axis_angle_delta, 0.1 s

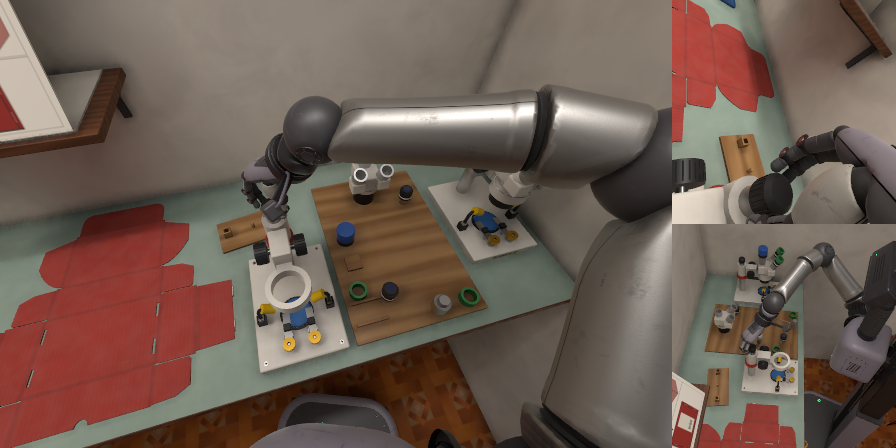R 414 140 226, -1 0 -100, 48 88 0, 37, tips 12 14 104, 20 65 106, 5 63 105, -9 35 51. Base. Camera 124 5 589, 59 5 -81, 8 -100 0

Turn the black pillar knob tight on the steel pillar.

position: 0.1 -0.1 0.1; rotation: 0.00 -0.01 1.00 32.5; gripper: 3.1; thumb: 0.0 0.6 0.0; index: 0.0 -0.6 0.0; middle: 0.0 -0.5 0.0; ring: 0.0 -0.1 0.4
base: 0.0 0.0 0.0
